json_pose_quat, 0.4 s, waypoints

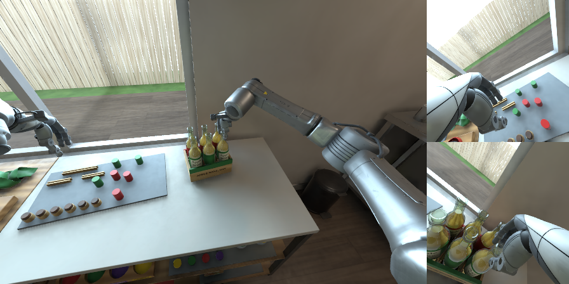R 731 -35 1032, 0 0 -100, 97 22 0, 30, tips 15 26 134, 26 72 136, 7 72 135, -11 47 61. L 525 498 1132, 0 0 -100, -93 -37 0, 35, tips 14 -25 134, 26 -77 136, 7 -76 136, -11 -44 71. Base. Camera 140 3 1487, 76 1 -65, 1 -100 0
{"right": {"position": [0.731, -0.035, 1.032], "rotation": [0.000, 0.623, 0.782, 0.000], "gripper": 0.030, "thumb": [0.015, 0.026, 0.134], "index": [0.026, 0.072, 0.136], "middle": [0.007, 0.072, 0.135], "ring": [-0.011, 0.047, 0.061]}, "left": {"position": [0.525, 0.498, 1.132], "rotation": [0.001, -0.829, 0.559, 0.000], "gripper": 0.035, "thumb": [0.014, -0.025, 0.134], "index": [0.026, -0.077, 0.136], "middle": [0.007, -0.076, 0.136], "ring": [-0.011, -0.044, 0.071]}, "base": [0.000, 0.000, 0.000]}

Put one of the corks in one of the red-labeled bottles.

{"right": {"position": [0.731, -0.035, 1.040], "gripper": 0.036, "thumb": [0.014, 0.024, 0.134], "index": [0.026, 0.076, 0.136], "middle": [0.007, 0.077, 0.135], "ring": [-0.011, 0.044, 0.070]}, "left": {"position": [0.525, 0.498, 1.122], "gripper": 0.041, "thumb": [0.013, -0.021, 0.134], "index": [0.026, -0.081, 0.136], "middle": [0.007, -0.080, 0.136]}}
